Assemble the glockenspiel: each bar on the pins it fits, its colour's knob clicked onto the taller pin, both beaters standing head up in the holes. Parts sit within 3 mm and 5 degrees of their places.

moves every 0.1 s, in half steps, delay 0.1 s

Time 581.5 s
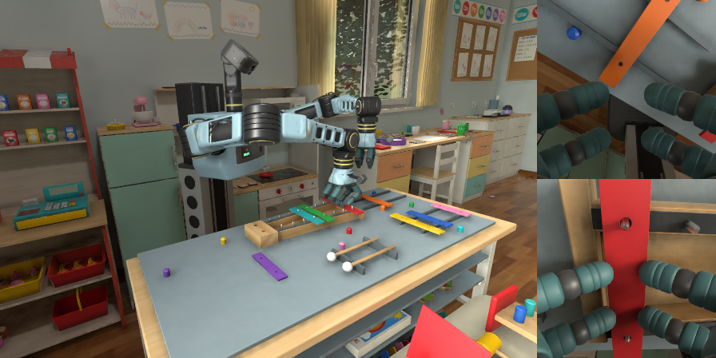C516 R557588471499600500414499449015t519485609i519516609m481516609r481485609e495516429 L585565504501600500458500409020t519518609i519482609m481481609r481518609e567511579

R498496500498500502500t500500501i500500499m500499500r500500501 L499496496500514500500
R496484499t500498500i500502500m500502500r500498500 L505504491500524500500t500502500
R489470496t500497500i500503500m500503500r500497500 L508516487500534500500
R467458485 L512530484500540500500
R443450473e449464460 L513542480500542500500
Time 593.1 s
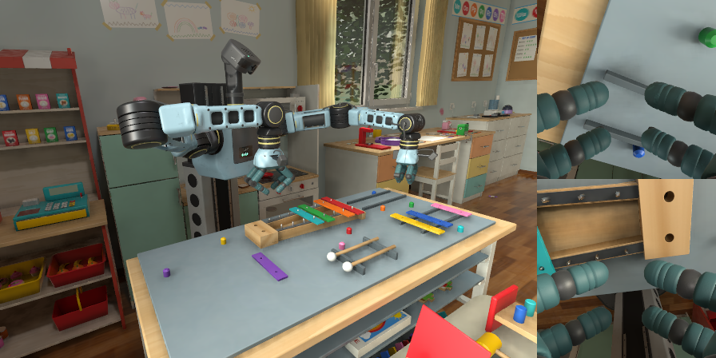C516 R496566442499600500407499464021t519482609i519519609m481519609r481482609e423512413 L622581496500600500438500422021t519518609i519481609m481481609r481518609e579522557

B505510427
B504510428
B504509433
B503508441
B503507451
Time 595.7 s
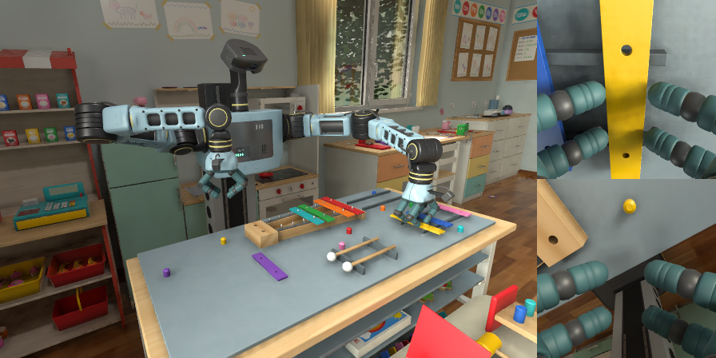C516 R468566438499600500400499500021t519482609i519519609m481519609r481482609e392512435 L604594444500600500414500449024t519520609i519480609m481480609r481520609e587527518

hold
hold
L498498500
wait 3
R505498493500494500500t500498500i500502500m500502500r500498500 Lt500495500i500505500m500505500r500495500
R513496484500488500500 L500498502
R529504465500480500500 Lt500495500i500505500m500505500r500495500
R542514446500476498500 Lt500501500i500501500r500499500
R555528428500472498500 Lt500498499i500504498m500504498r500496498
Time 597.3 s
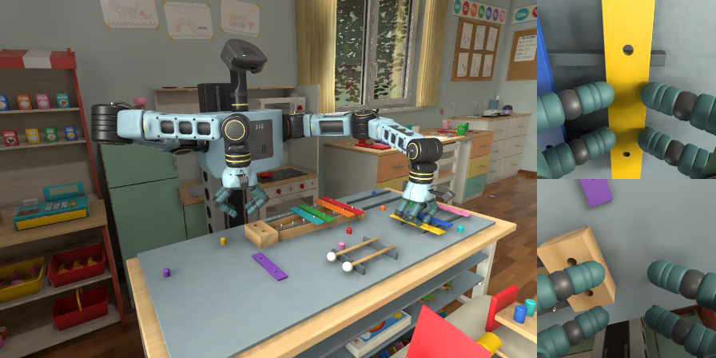C516 R484574417499600501404499472025t519480609i519520609m481521609r481480609e411513427 L604593444500600500414500449015t519516609i519485609m481485609r481516609e587526519

R565554414497470496500 L465456512i500508495m500508495
R558554421495470497500 L438452518
R545548440495474497500 L409456525t500494496i500509494m500509494r500490494
R532540458498478498500 L390462531
R518526477498486498500 L376470535t500493496i500510493m500510493r500489493
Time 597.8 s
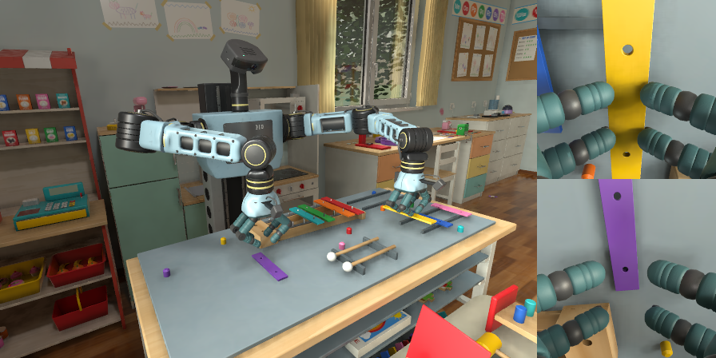C516 R495584402499600501411500454025t519480609i519520609m481521609r481480609e423518425 L597585446500600500414500449015t519516609i519485609m481485609r481516609e589523523

R508514488 L370476536e505478519
L367482538e502480512
L367486538e499482504
L366492537e495488493
L368494536e491488485
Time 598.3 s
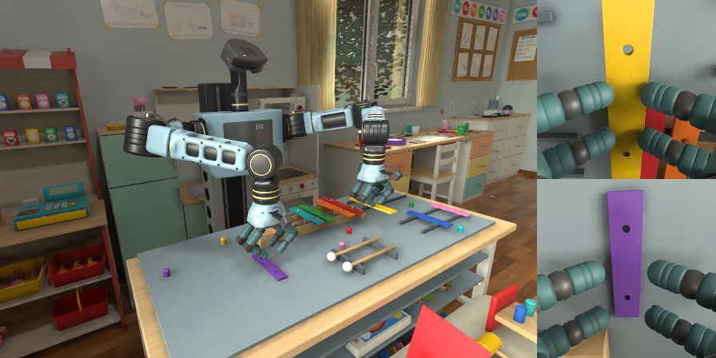C516 R498587399500600500414500449025t519480609i519520609m481521609r481480609e426520424 L572581453501600499414500449015t519516609i519485609m481485609r481516609e590518528

L372500536e488490478
L380504534e485490472
L397510529
L421512523
L450510516
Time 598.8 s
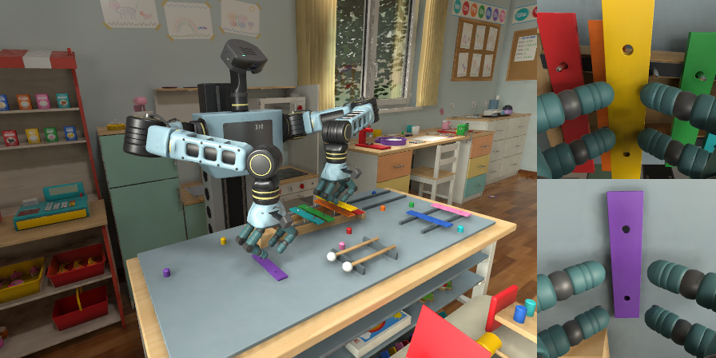C516 R498587399500600500414500449025t519480609i519520609m481521609r481480609e426520424 L547581460501600500414500449015t519516609i519485609m481485609r481516609e588516524

hold
L490502504
L496500503500500502500
hold
hold
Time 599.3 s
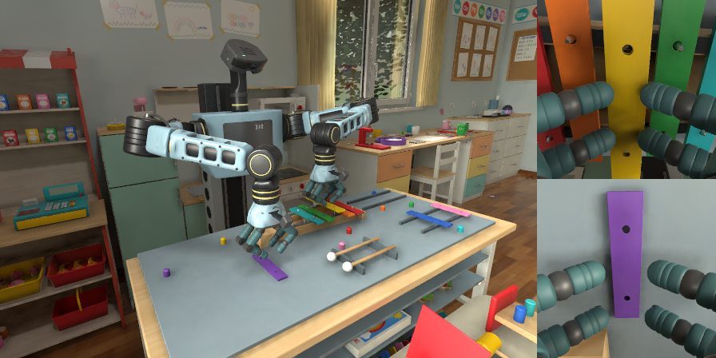C516 R498587399500600500414500449025t519480609i519520609m481521609r481480609e426520424 L541582461500600500414500449015t519516609i519485609m481485609r481516609e587516522

L500502502
L503508504
L503512504
L500516502
L498518502
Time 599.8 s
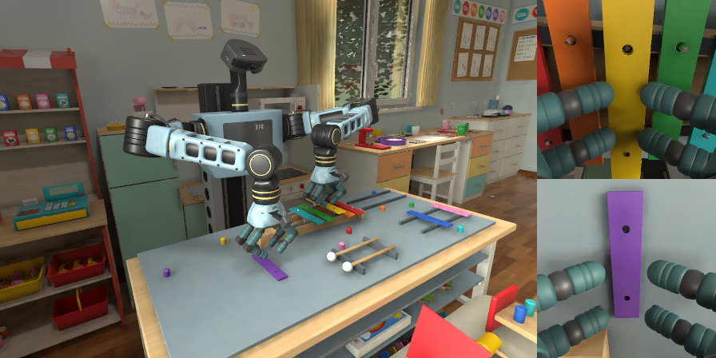C516 R498587399500600500414500449025t519480609i519520609m481521609r481480609e426520424 L541584462499600500414500449015t519516609i519485609m481485609r481516609e587516522

L498520502
L498518502
L500514502
hold
hold
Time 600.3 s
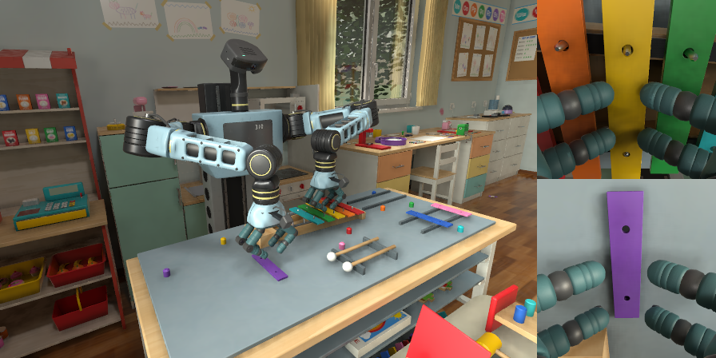C516 R498587399500600500414500449025t519480609i519520609m481521609r481480609e426520424 L541587462499600500414500449015t519516609i519485609m481485609r481516609e587518521

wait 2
Lt500496498i500505497m500505497r500495497
L498498500t500501500i500501500m500501500r500500501
L498484500t500502500i500498500m500498500r500502500
L502470502t500503500i500497500m500497500r500503500
L528460499t500502500
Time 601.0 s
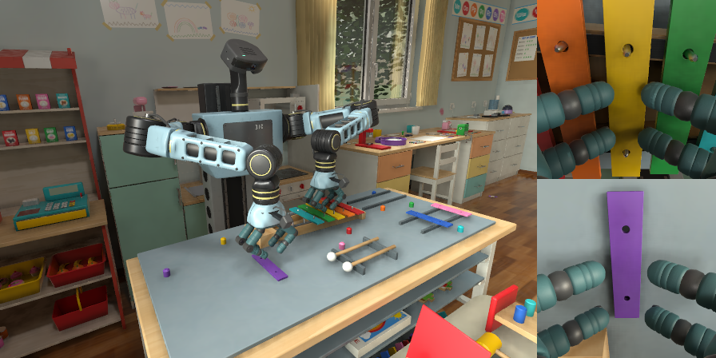C516 R498587399500600500414500449025t519480609i519520609m481521609r481480609e426520424 L541586462499600500414500449017t519517609i519484609m481484609r481517609e587518522

L558462494
L589472489
L613482487
L628490487
L633494486
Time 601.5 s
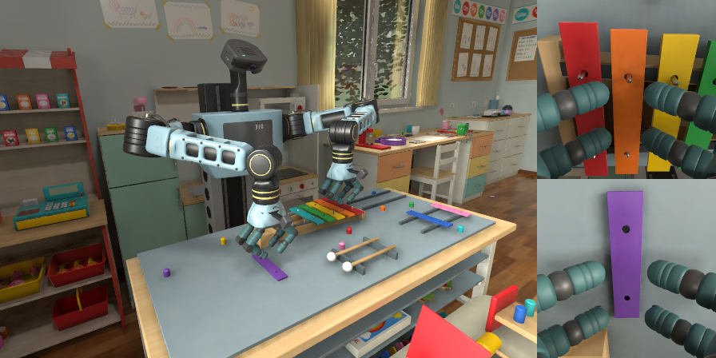C516 R498587399500600500414500449025t519480609i519520609m481521609r481480609e426520424 L559580459499600500414499449020t519518609i519482609m481482609r481519609e590518529

L633498486e510508525
L635500486e506506513
L635502486e503508506
L635504486e499508496
L635506486
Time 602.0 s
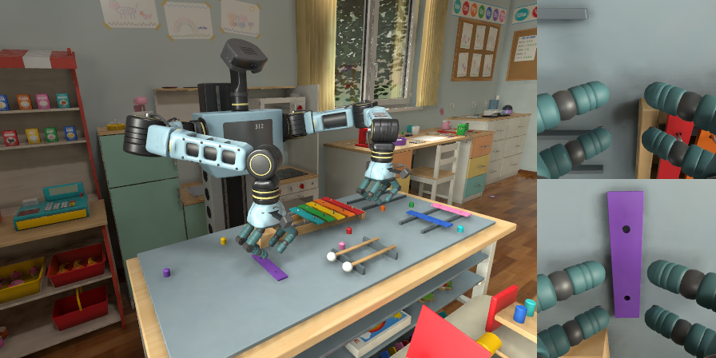C516 R498587399500600500414500449025t519480609i519520609m481521609r481480609e426519424 L583580456498600500414499449020t519518609i519482609m481482609r481519609e592519532

L633508486
L630510487
L621512486
L599516488
L576518491
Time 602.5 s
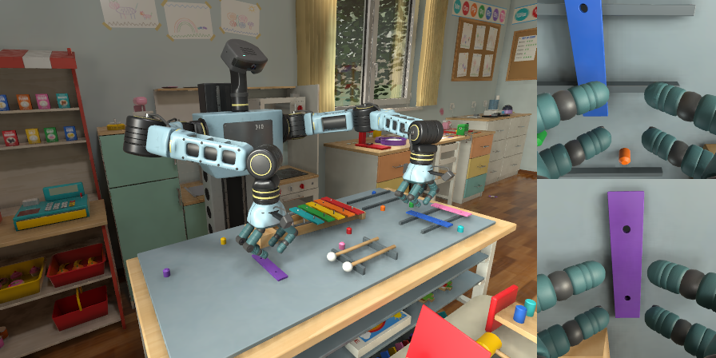C516 R498587399500600500414500449025t519480609i519520609m481521609r481480609e426520424 L612583453498600500414499449020t519518609i519482609m481482609r481519609e590523526

L546514496
L522506498
hold
hold
hold
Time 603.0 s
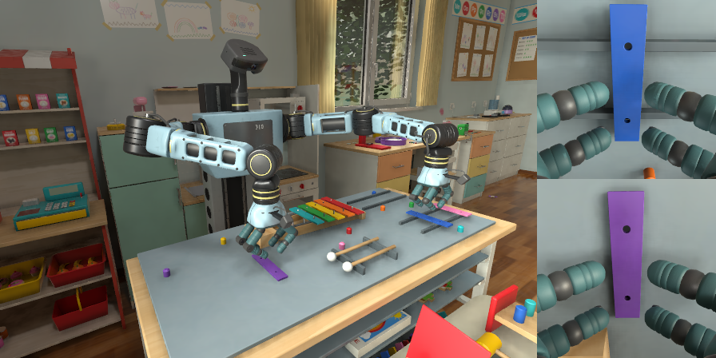C516 R498587399500600500414500449025t519480609i519520609m481521609r481480609e426520424 L618585452499600500414499449020t519518609i519482609m481482609r481519609e589524523

hold
hold
hold
L498498500
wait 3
L496508501t500502500i500498500m500498500r500502500
L496518501
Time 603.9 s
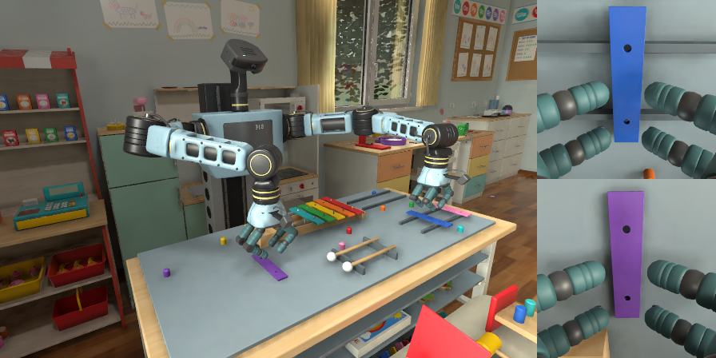C516 R498587399500600500414500449025t519480609i519520609m481521609r481480609e426520424 L618585452499600500414499449020t519518609i519482609m481482609r481519609e589524523

L496528503500498498500
L496534503
L496534503
L498530502
L498522502
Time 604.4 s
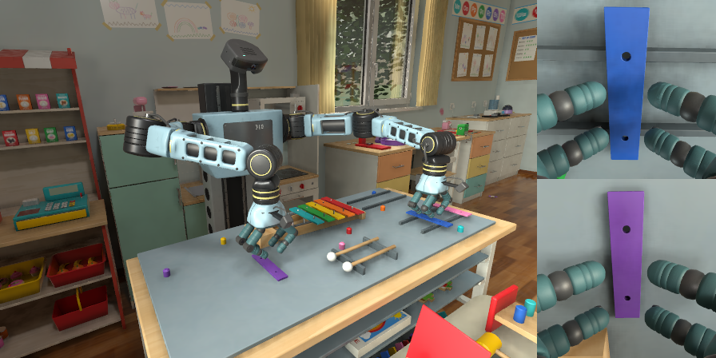C516 R498587399500600500414500449025t519480609i519520609m481521609r481480609e426520424 L617592452500600500415500448024t519520609i519480609m481480609r481521609e589527523

L498514502
hold
hold
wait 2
Lt500495500i500505500m500505500r500495500
hold
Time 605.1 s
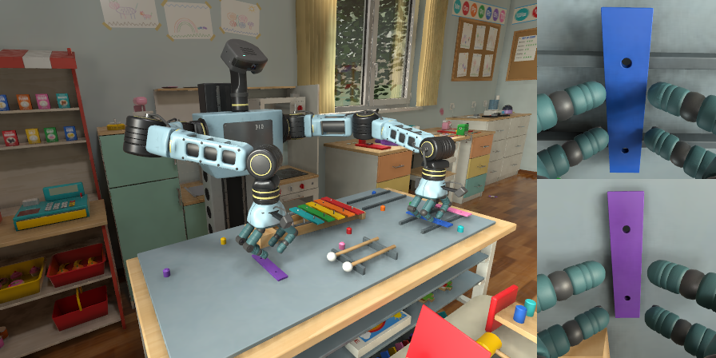C516 R498587399500600500414500449025t519480609i519520609m481521609r481480609e426520424 L617594452500600500415500448024t519520609i519480609m481480609r481520609e589528523

Lt500495500i500505500m500505500r500495500
Lt500500501i500501500m500501500r500499500
Lt500498498i500504497m500505497r500495497
Lt500497498i500505497m500506497r500494497
L498496500t500496498i500506497m500506497r500494497
L498490500i500506497
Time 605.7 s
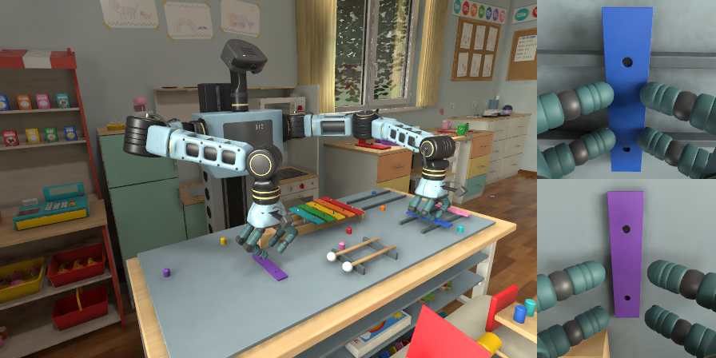C516 R498587399500600500414500449025t519480609i519520609m481521609r481480609e426520424 L617593452500600500415500448015t519516609i519484609m481485609r481516609e589528523

L494476501t500495498i500507496m500507496r500493496
L482462501t500495497i500508495m500508495r500492495
L451452500
L418452497t500494496i500509494m500509494r500491494
L386456497
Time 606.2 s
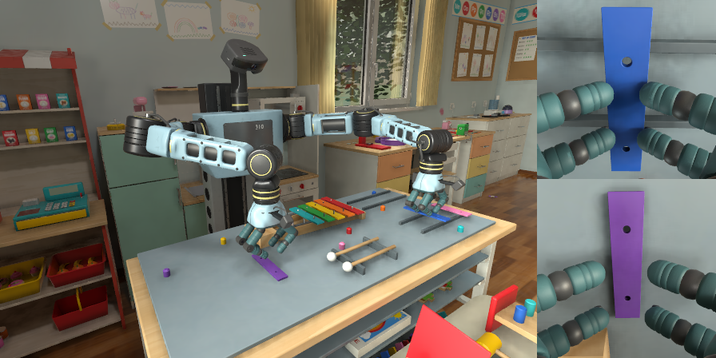C516 R498587399500600500414500449025t519480609i519520609m481521609r481480609e426520424 L613588451500600500415500448015t519515609i519484609m481484609r481516609e589525524

L366462496500500502500t500493496i500511493m500511493r500490493e502472512
L355468496e498474502
L351472496e493474493
L347478497
L347480495
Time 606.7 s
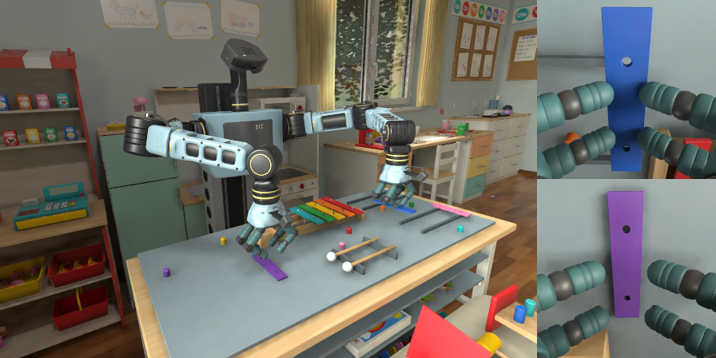C516 R498587399500600500414500449025t519480609i519520609m481521609r481480609e426519424 L587581450501600500415500448015t519515609i519484609m481485609r481516609e590520527

L347484495
L347486495
L345490495
L345492497
L347496495
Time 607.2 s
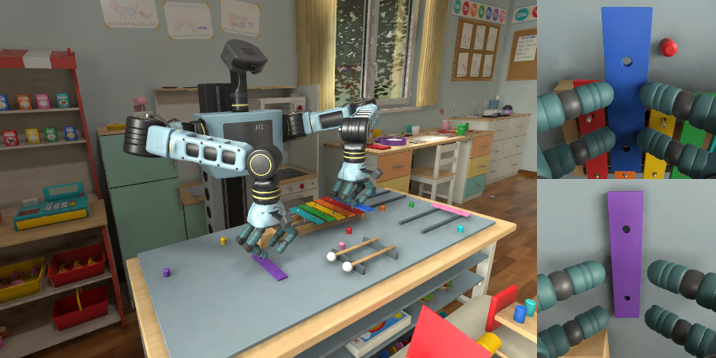C516 R498587399500600500414500449025t519480609i519520609m481521609r481480609e426520424 L556578449501600500415500448015t519515609i519484609m481485609r481516609e586516521

L347498495e448484432
L351504496
L360510497
L384520499
L413526498
